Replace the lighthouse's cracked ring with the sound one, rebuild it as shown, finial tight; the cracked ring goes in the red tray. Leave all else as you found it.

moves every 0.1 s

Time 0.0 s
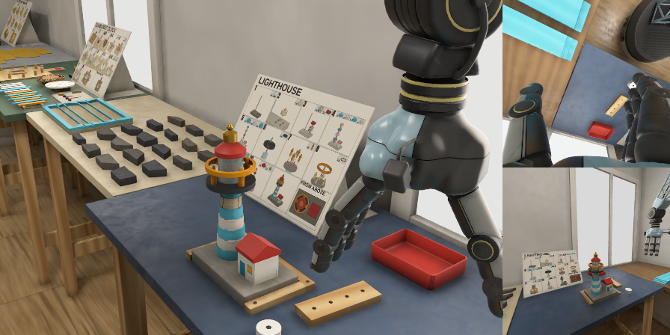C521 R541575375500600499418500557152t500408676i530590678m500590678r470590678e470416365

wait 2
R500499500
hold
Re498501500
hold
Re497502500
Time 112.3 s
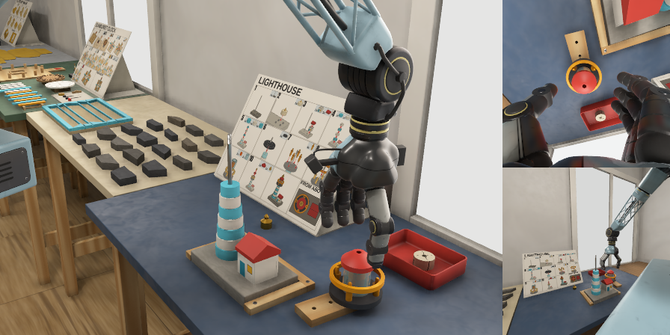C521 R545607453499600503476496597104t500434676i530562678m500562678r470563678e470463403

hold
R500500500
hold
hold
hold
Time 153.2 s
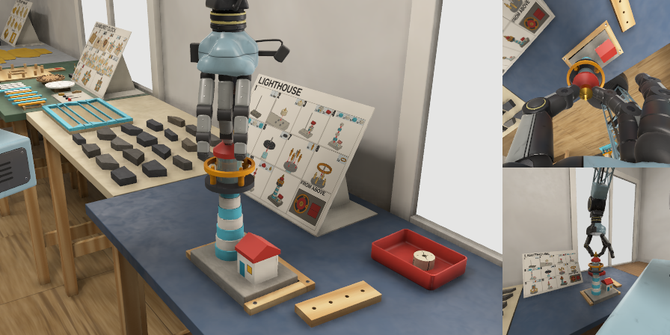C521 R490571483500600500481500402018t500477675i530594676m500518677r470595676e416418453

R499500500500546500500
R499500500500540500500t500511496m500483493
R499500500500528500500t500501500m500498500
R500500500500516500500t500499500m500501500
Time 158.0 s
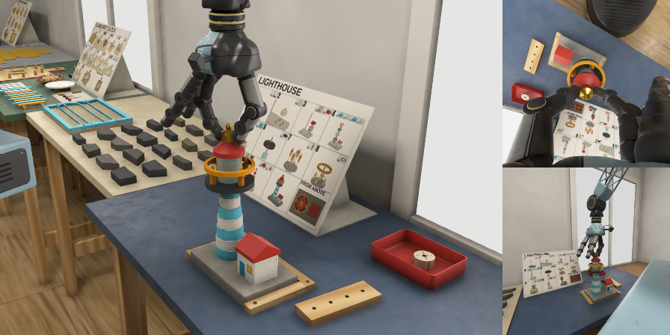C521 R489571483500600500422500562018t500478675i530615665m500520677r470617663e429425421

R500499500500552501500i500494504r500492505
R501500500500551501500i500493504r500492505
R501500500500550500500i500493504r500492505
R501499500499550500500i500493504r500492505
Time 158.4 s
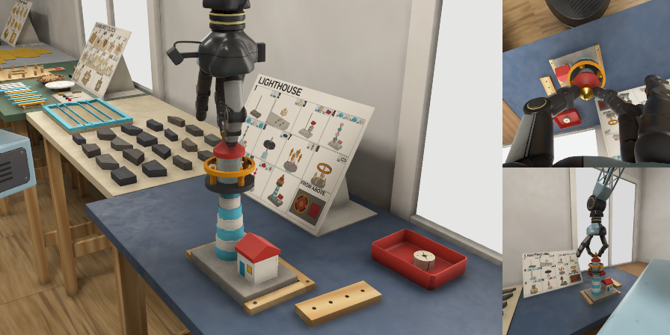C521 R489571483500600500484500599018t500478675i530606671m500520677r470607670e425422430

R501499500499549500500i500493504m500470486r500492505
R501500500500548500500i500494503r500492504e494497514
R501500499500548500500
R501500499500548500500i500497501
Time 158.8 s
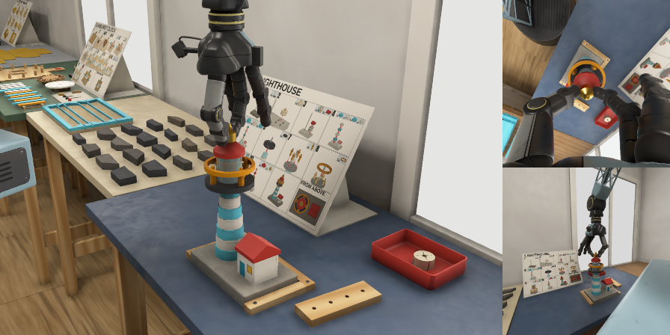C521 R489571483500600500551500586018t500478675i530599675m500520677r470597675e423420436

R501500499499548501500i500497501r500497501
R501500499500548501500
R501500498500548500500i500498501e496499509
R501500498499548500500
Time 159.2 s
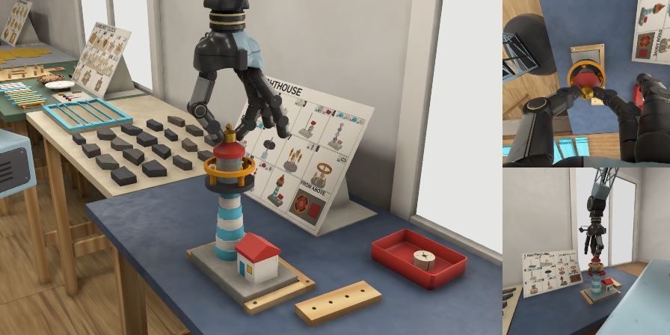C521 R489571483500600501594500535018t500478675i530596676m500520677r470594676e420419442

R501500498499548500500
R501500498500548501500
R500500498500547500500
R500500498500546500500
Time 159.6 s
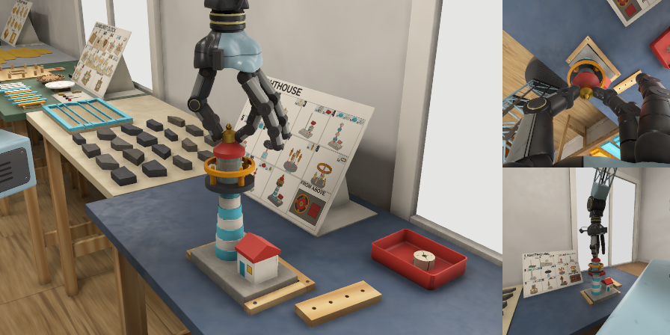C521 R489571483500600500595500468018t500478675i530595676m500520677r470594676e419419446

R500500498500546501500
R500500498500546501500e499500505
R500500498499546501500
R499500498499546500500
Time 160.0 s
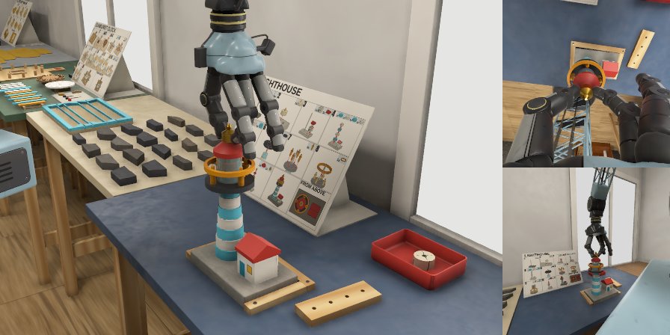C521 R490571483500600500555500417018t500478675i530595676m500519677r470594676e418419449

R499500498500546500500
R499500498500546500500
R499500498500546501500
R499500499500546501500
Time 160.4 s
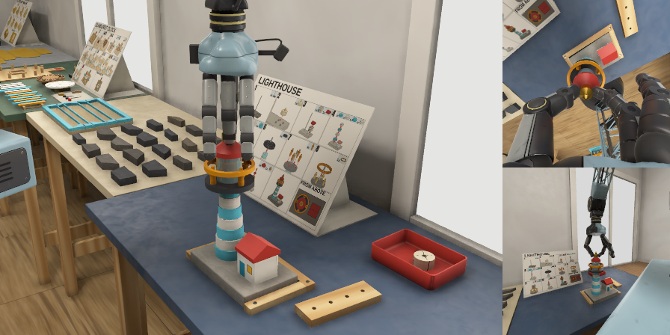C521 R490571483500600500493500400018t500478675i530595676m500519677r470594676e416418453

R499500499500546501500e498500505
R499500499500546500500t500518493m500473489
R499500499500537500500t500508497m500488496
R499500500500525500500t500499500m500500501
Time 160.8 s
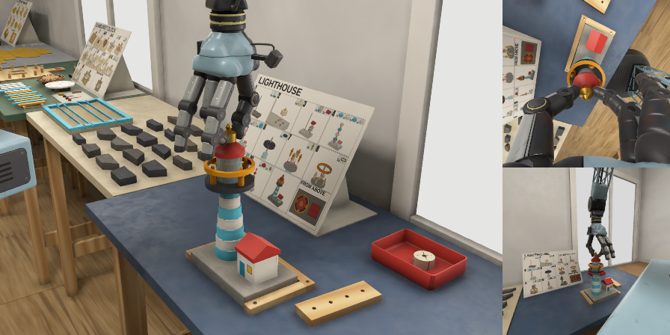C521 R490571483500600500436501423019t500478675i530595676m500520677r470594676e415418455

R499500500500512500500m500501500
hold
R500501500500488500500t500500499m500500499
R500500500500469500500t500499499m500501499
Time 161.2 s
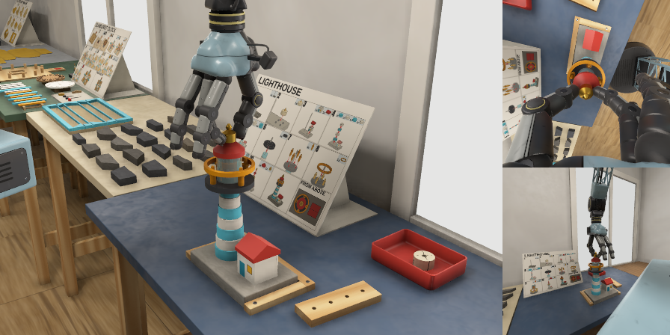C521 R489571483500600500432501426023t500475676i530595676m500522678r470594676e415418456

R500500499500457500500t500496500m500504500
R500500500500454500500t500496500m500504500
R500500500500454500500t500496500m500502500e505500490
R500500500500454500500t500498500i500508496m500501500r500509496
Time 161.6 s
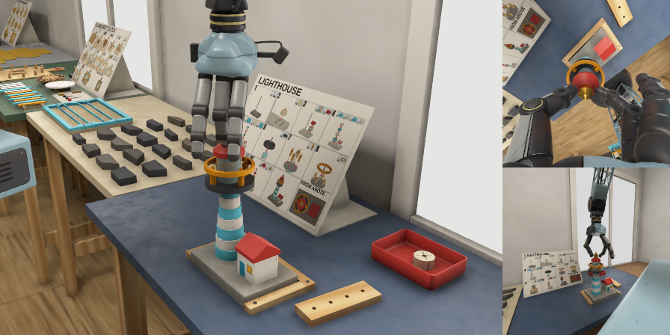C521 R489572483500600500489500401030t500472675i530595676m500525677r470594676e416418453

R500500500500455500500i500517491m500501500r500519490
R499500500500454500500i500522486m500502501r500520488
R500500501500453499500r500516489
R500500499500453499500i500513490r500512490
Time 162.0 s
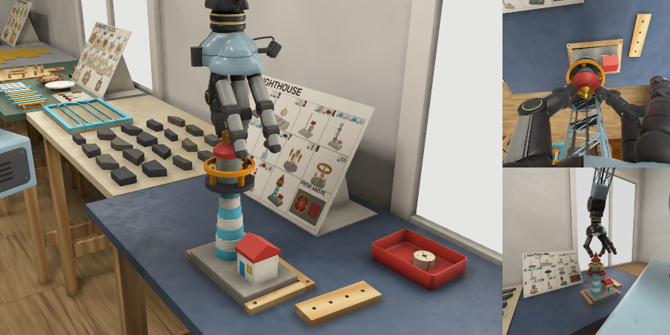C521 R489572483500600500552500414032t500471675i530615664m500526678r470615665e417418450

R500499500500453500500r500509493
R500500500500453500500i500506496e505501488
R500500500501452500500r500503498
R500500499501452500500i500501499
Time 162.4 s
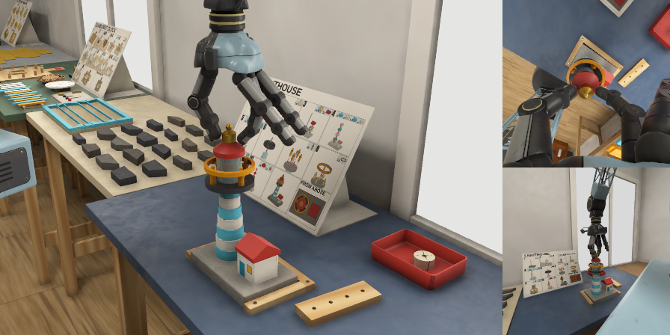C521 R489572483500600500594500466032t500471675i530625657m500527678r470625657e419419446

R500499500500453500500
R500500500500453500500
R500500500500453500500i500503497
R500500500500453500500e505502487
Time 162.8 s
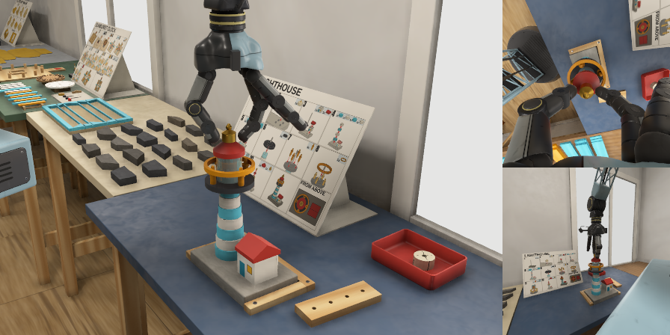C521 R489572483500600500595500532032t500471675i530622659m500527678r470625657e420419442

R500500500500452500500
R500500499500452500500
R500500500500452500500
R499500500500451500500
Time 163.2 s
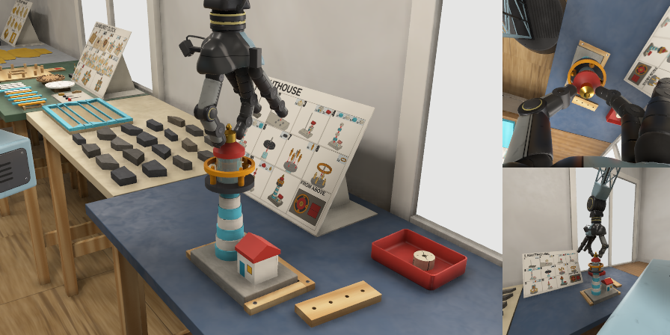C521 R489572483500600500553500585032t500471675i530622659m500527678r470625657e423420437

R500500500500451500500e507503484
R500500500500451500500
R500500500501450500500
R500500500501450500500
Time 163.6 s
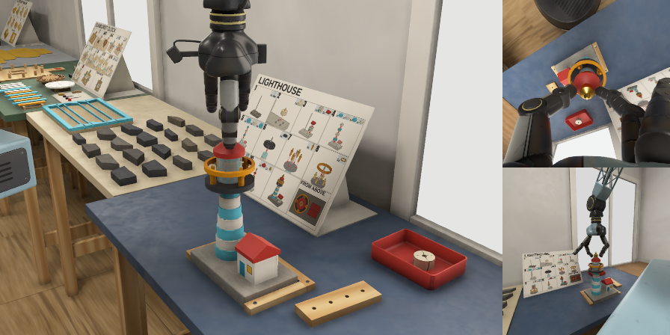C521 R489572483500600500485500599032t500471675i530622659m500527678r470625657e426422430

R500500499500450499500e509507478
R500500500500450499500
R500500500500449500500
R500500500500447500500
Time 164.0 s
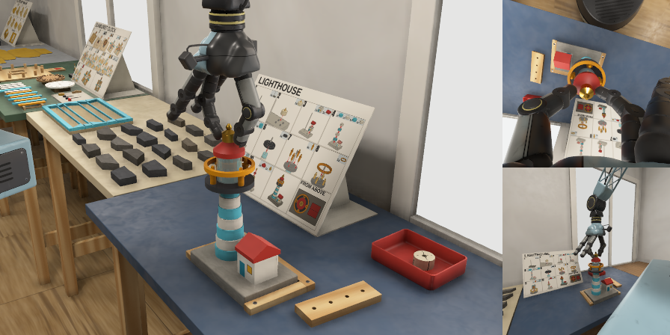C521 R489571483500600500423500564032t500471675i530622659m500527678r470625657e430425421

R500500500500448500500t500501501i500502498m500498500
R500500500500459500500t500504501m500495500
R500500500500473500500t500504500m500495500
R500500501501487500500t500505500m500495500
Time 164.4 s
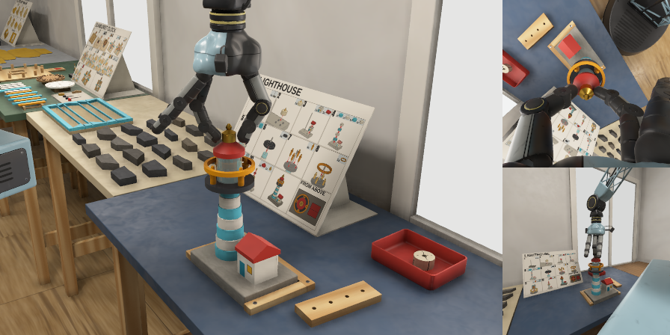C521 R489572483500600500401500510026t500473676i530621660m500523678r470625657e434429413

Rt500505500m500495500
R500500500500500500500t500505500m500499500
R500500500t500504499m500493498
R500500500500504500500t500511495i500499500m500481492r500497503
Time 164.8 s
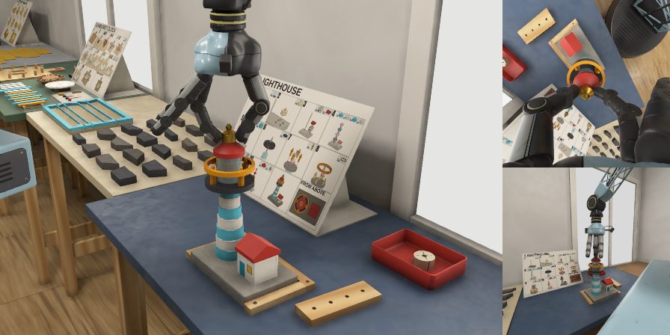C521 R490571483500600500400500506022t500476676i530621660m500522679r470625657e434429412

R499500500500522500500t500518492i500496503m500470486r500493506e494494510
R500500500500541500500t500520491i500493505m500468484r500491508
R500499500500552500500t500520492i500495504m500468485r500492506
R500499500500553500500i500497502r500492506
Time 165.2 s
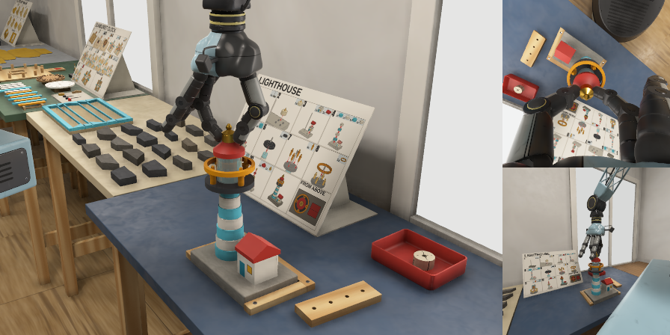C521 R489572483500600500414500551018t500478675i530610669m500520678r470615665e431426419

R500499500499553500500i500499501r500494504
R500499500499552501500r500498501e490492522
R501499500500552500500i500497502
R501499500500551500500i500498501r500503498
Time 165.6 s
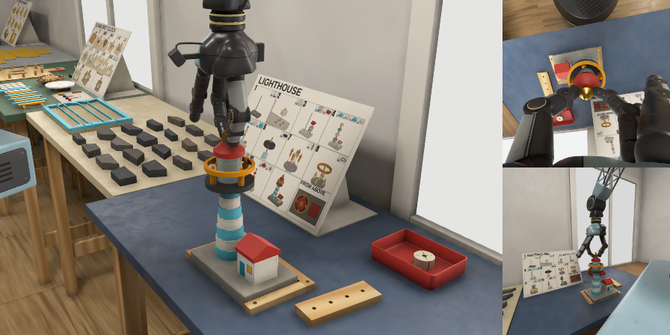C521 R489572483500600500472500596018t500478675i530609670m500520678r470604673e426422429

R501499500500550500500
R501500500500549500500i500498501r500504497e494496514
R501500499500550500500i500496502
R501500499499549501500
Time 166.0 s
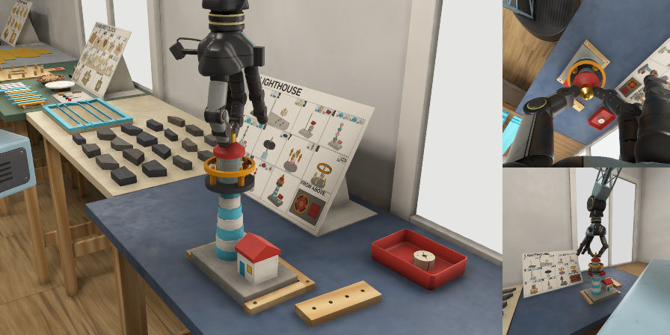C521 R489572483500600500542499591018t500478675i530605672m500520678r470603673e423420436

R501500499499548501500i500496502
R501500499500548500500i500496502
R500499499500548500500
R500500498500548500500i500496502e496499509
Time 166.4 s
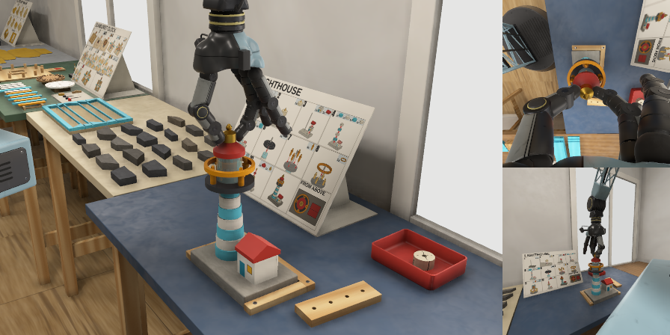C521 R489572483500600500590500544018t500478675i530601674m500520678r470602674e421419442

R501500498499548501500
R500500498499547501500
R500500499500542501500i500498501
R500500498500535500500
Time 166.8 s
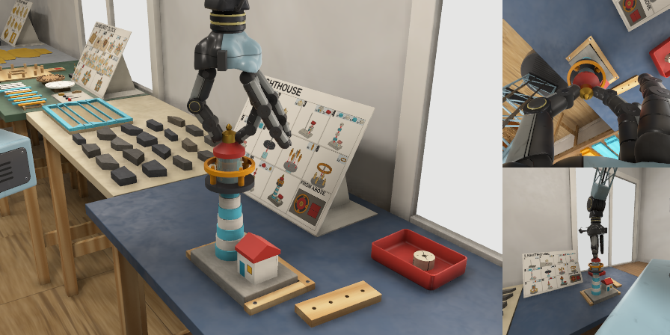C521 R489572483500600500598500480018t500478675i530598675m500520678r470602674e419419445

R500500498500531500500
R500500498499529500500
R500500498500521500500
hold
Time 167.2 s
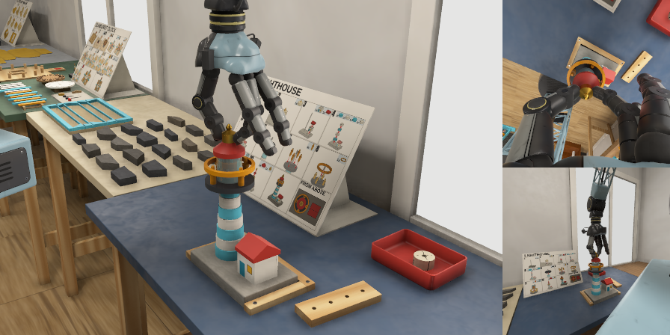C521 R490572483500600500583500444018t500478676i530597676m500519678r470602674e418419448

R499500498500502501500
hold
hold
R499500498500511500500
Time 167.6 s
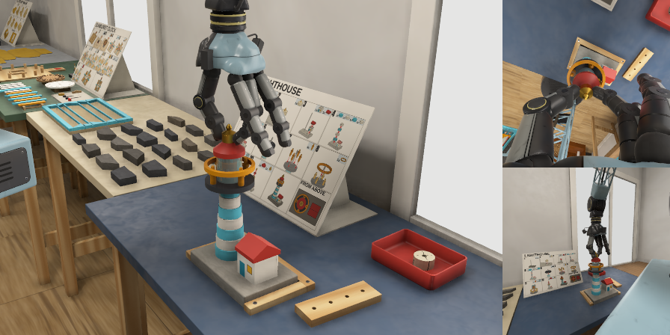C521 R490572483500600500581500442018t500477676i530597676m500519678r470602674e418419448

R499500498500522500500e499500501
R499500499500528500500
R499500498500527501500
R499500499499518501500
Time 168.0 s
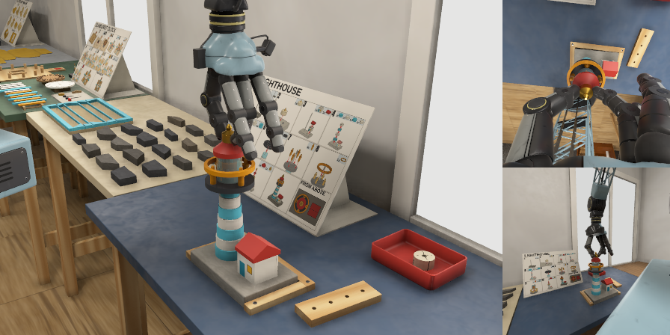C521 R490572483500600501556500417018t500477676i530597676m500519678r470602674e417418449

hold
R499500499500501500500
hold
hold
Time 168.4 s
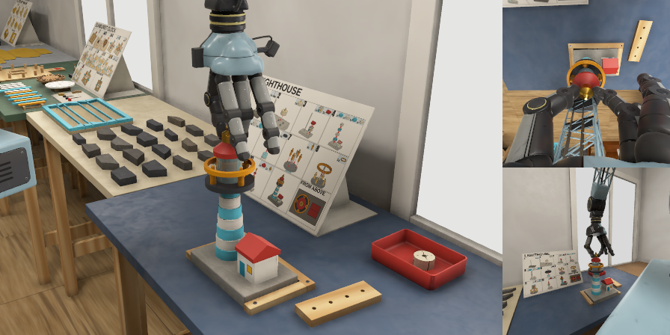C521 R490572483501600500551500414018t500477676i530597676m500519678r470602674e417418450

R499500499500511501500
R499500498500523501500
R499500499500529501500
R499500499500528500500
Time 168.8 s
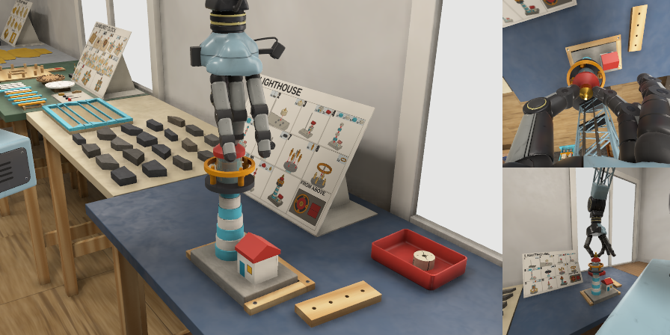C521 R490572483500600500527500404018t500477676i530597676m500519678r470602674e417418451

R499500499500518500500
hold
hold
R499500499500512501500
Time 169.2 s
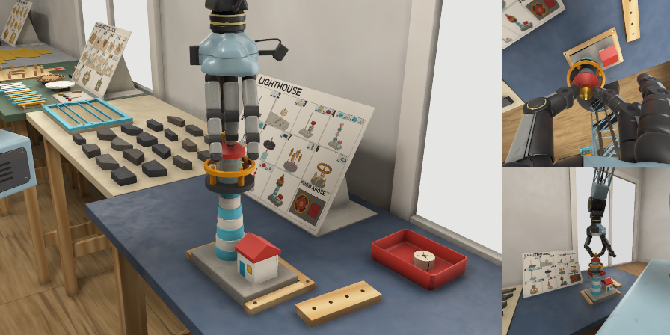C521 R490572483500600500512500401019t500477676i530597676m500519678r470602674e416418452

R499500499500524501500i500499500m500470486
R499500499500530500500e499500502
R499500499499528500500
R499500499500518500500i500499500
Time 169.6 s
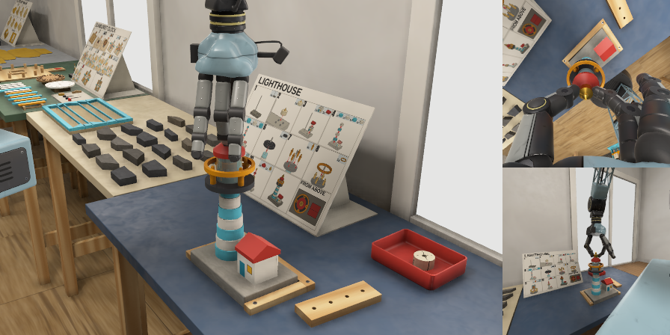C521 R490572483500600500476500403019t500477676i530596676m500519678r470602674e416418453

hold
hold
hold
R498500501500507501500
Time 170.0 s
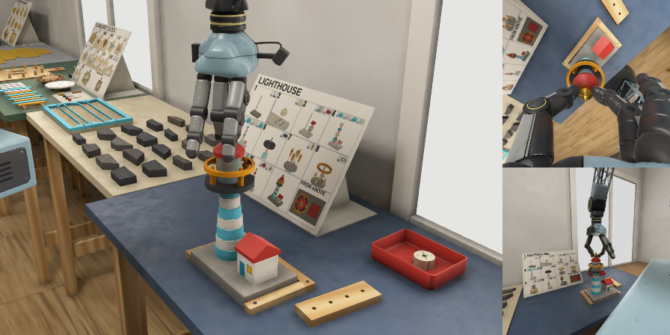C521 R490572483501600500470501405018t500477676i530595676m500519678r470602674e416418453

R498500500500514501500
R498500500500518500500
R498499501500517500500
R498499501500511500500
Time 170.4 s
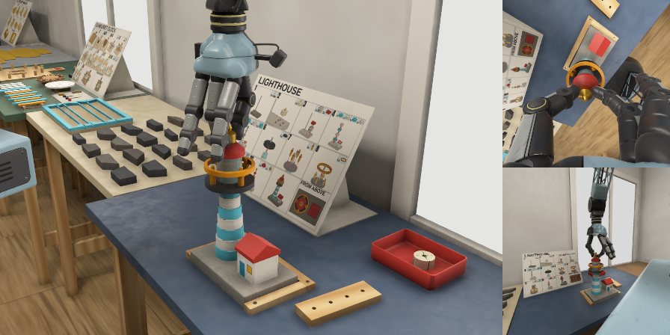C521 R490572483500600500451500413018t500477676i530595676m500519677r470602674e416418455

hold
hold
hold
R498499502500504501500
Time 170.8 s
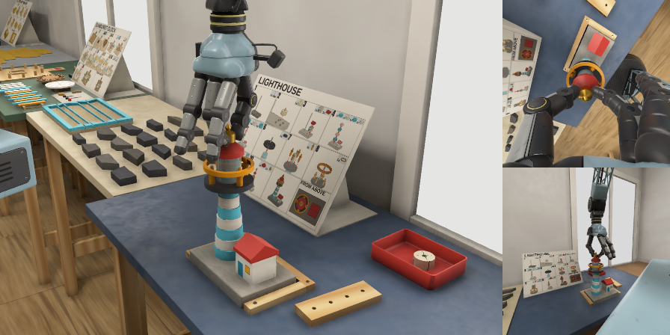C521 R490572482500600500447500415018t500478676i530595676m500519677r470602674e416418455

R498499502500509501500
R499499502501512500500
R499499501501511500500
R499499501501507500500
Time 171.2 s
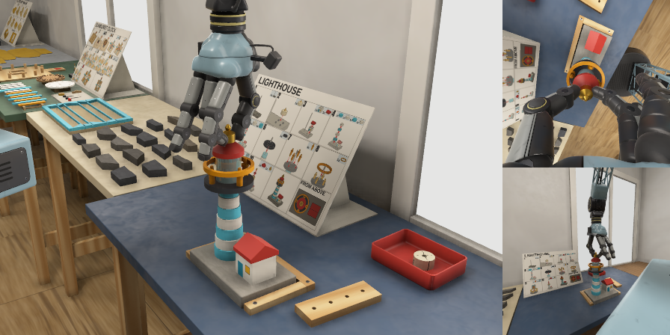C521 R489572483500600500436500423018t500478676i530595676m500519677r470602674e415418456

hold
hold
R500500501t500515494m500477491r500505497
Rt500505498m500492497r500502499
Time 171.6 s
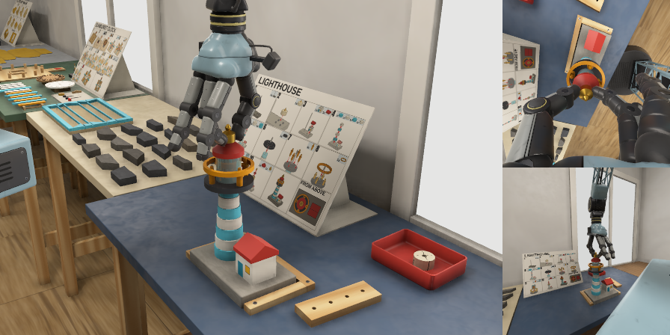C521 R489572483500600500435500424018t500478676i530595676m500519677r470602674e415418456

Rt500499500m500500501r500501500
Rm500501500r500499500
Rt500499500
R500499500t500499500m500500499r500497502
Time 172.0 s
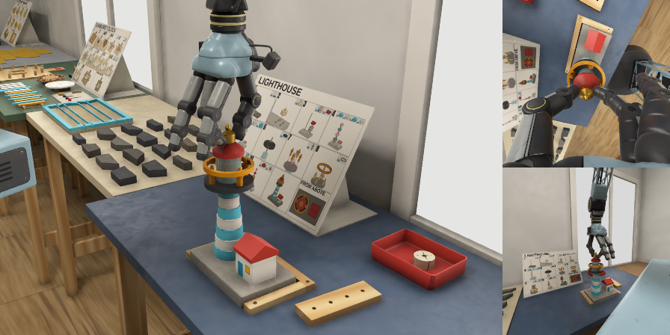C521 R489572483500600500434500424022t500476676i530595676m500522678r470601674e415418456

R500493500t500497500i500505497m500502499r500501500
R499484500t500492500i500514493m500507500r500510494
R498473499t500489500i500517491m500511500r500511493
R495466498t500489500i500516490m500512500r500515489
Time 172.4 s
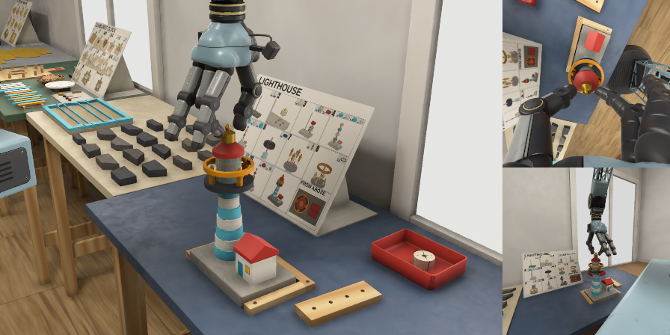C521 R489566483500600500434500425035t500470676i530607670m500528678r470609670e411417454

R486463494t500489500i500515489m500511500r500509493
R476463489t500489500i500512491m500510500r500507494
R469465486t500488500i500508494m500510500r500508493
R469469486t500488500i500504497m500511500r500507494
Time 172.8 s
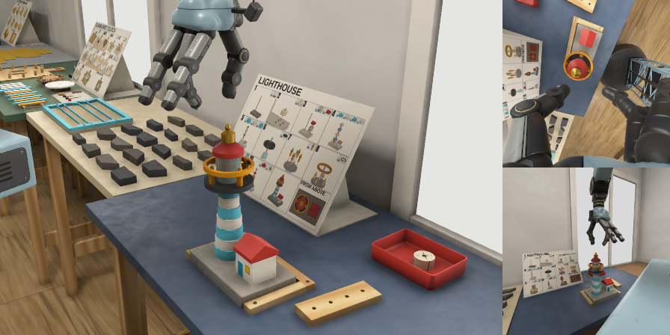C521 R481551479500600501434501425061t500457676i530623658m500541678r470619661e394412448

R476478489t500488500m500512500
R484486493t500488500m500512500
R493494496499500501500t500488500m500512500r500501499
R498498499t500488500i500501499m500511500r500501499
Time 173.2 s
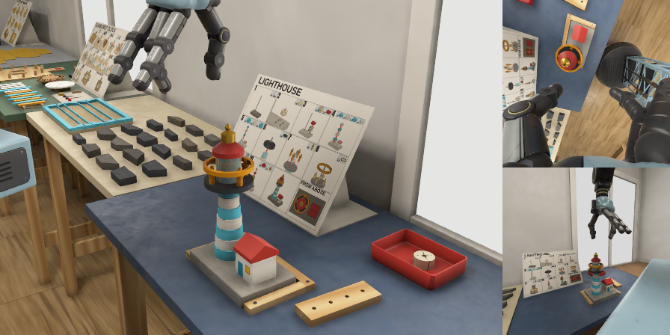C521 R473544476500600500434501425089t500443676i530624658m500556678r470624658e383411443

Rt500487500m500511500
R500500500t500487500m500511500
Rt500488500m500511500
Rt500487500i500502498m500511500
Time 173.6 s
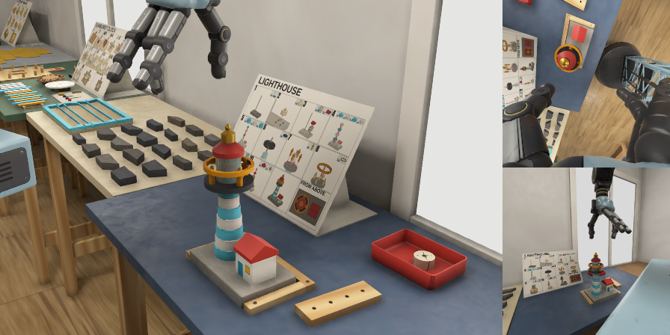C521 R473544476500600500434500425118t500428676i530623658m500570678r470625657e383411443

Rt500488500m500511500
Rt500490500m500511500
Rt500490500m500511500
Rt500492501m500510500
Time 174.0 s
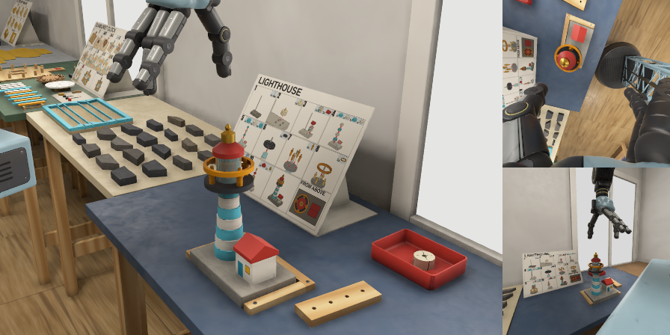C521 R473544476500600500434500425146t500415676i530623659m500585678r470625657e383411443

hold
Rt500496499
hold
hold
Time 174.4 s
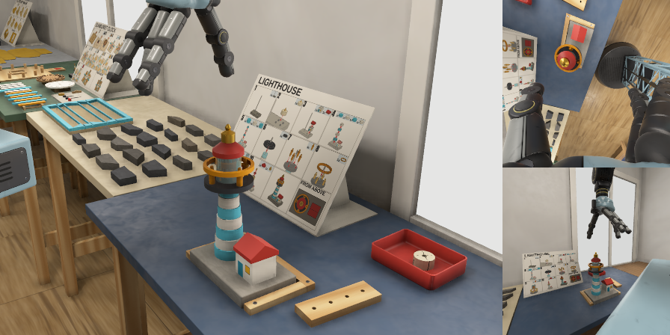C521 R473544476500600500434500425152t500409676i530623659m500591678r470625657e383411443

hold
hold
Rt500499500
hold
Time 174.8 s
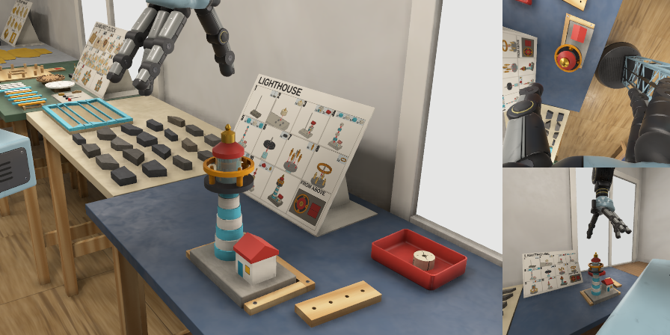C521 R473544476500600500434500425152t500408676i530623659m500591678r470625657e383411443

hold
hold
hold
hold
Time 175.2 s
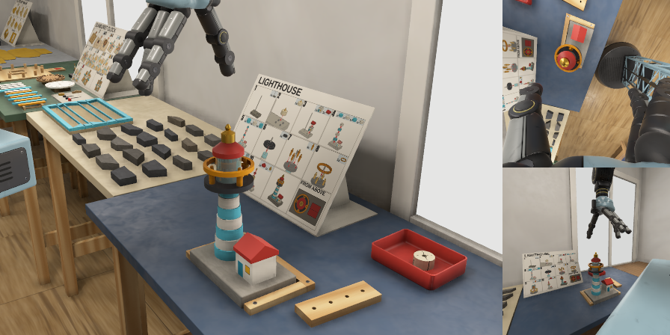C521 R473544476500600500434500425152t500407676i530623659m500591678r470625657e383411443

done
